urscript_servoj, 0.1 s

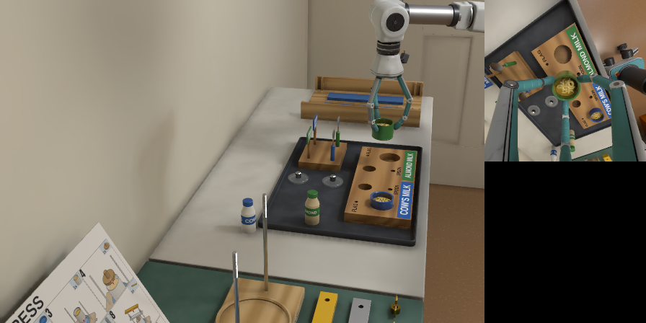R joints 95 74 -86 103 -89 95 84, 468 -368 157, 0 0 -100, -58 82 0, 51, tips 0 -30 198, 29 17 199, -27 17 199. Torso joints 324. Base. Camera 229 1260 836, 34 -83 -44, -93 -36 -3
servoj([1.6522, 1.2980, -1.4989, 1.8022, -1.5474, 1.6590, 1.4603])
rq_move(181)
set_thumb([0.000, -0.030, 0.198])
set_index([0.029, 0.017, 0.199])
set_middle([-0.027, 0.017, 0.199])
set_torso([0.324])
set_base([0.000, 0.000, 0.0000])

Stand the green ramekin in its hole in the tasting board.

servoj([1.5967, 1.3921, -1.5149, 1.7884, -1.5797, 1.5967, 1.3514])
rq_move(202)
set_thumb([0.000, -0.010, 0.193])
set_index([-0.001, 0.001, 0.189])
set_middle([0.002, 0.000, 0.189])
